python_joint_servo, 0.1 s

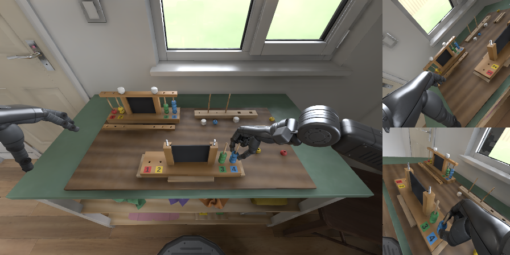R joints 86 69 -75 127 86 -53 35, 416 -153 97, -18 31 -93, 86 51 0, 9, tips 16 29 124, 16 62 125, 7 44 65, -10 42 58, -22 41 52. L joints 112 93 -69 133 97 -82 27, 355 333 223, 0 0 -100, -97 26 0, 96, tips 15 12 123, 21 -106 124, 4 -106 125, -13 -107 122, -28 -104 102. Torso joints 185. Base. Head 0 37. Camera 158 0 488, 69 0 -72, 0 -100 0
right.servo_j([1.494, 1.202, -1.311, 2.219, 1.500, -0.924, 0.605])
right.gripper.move(0.009)
right.move_thumb(0.016, 0.029, 0.124)
right.move_index(0.016, 0.062, 0.125)
right.move_middle(0.007, 0.044, 0.065)
right.move_ring(-0.010, 0.042, 0.058)
right.move_little(-0.022, 0.041, 0.052)
left.servo_j([1.962, 1.632, -1.202, 2.321, 1.687, -1.436, 0.473])
left.gripper.move(0.096)
left.move_thumb(0.015, 0.012, 0.123)
left.move_index(0.021, -0.106, 0.124)
left.move_middle(0.004, -0.106, 0.125)
left.move_ring(-0.013, -0.107, 0.122)
left.move_little(-0.028, -0.104, 0.102)
torso.move(0.185)
base.move(0.000, 0.000, 0.000)
head.move(-0.001, 0.647)

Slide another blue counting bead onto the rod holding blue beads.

right.servo_j([1.488, 1.204, -1.313, 2.221, 1.493, -0.918, 0.605])
right.gripper.move(0.000)
right.move_thumb(0.016, 0.036, 0.123)
right.move_index(0.016, 0.057, 0.124)
right.move_ring(-0.011, 0.042, 0.057)
right.move_little(-0.021, 0.041, 0.052)
